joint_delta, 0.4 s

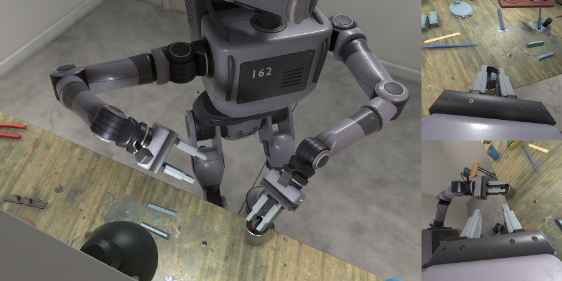R joints 84 91 -65 109 -42 66 -1, 403 -319 215, 37 77 -53, 45 -64 -62, 47. L joints 89 -1 -91 73 -98 40 9, 504 -193 77, 28 -71 -65, -93 -37 0, 24. Torso joints 326. Camera 942 -482 935, -62 23 -75, 32 95 3

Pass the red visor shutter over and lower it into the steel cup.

L553567534590525549527500
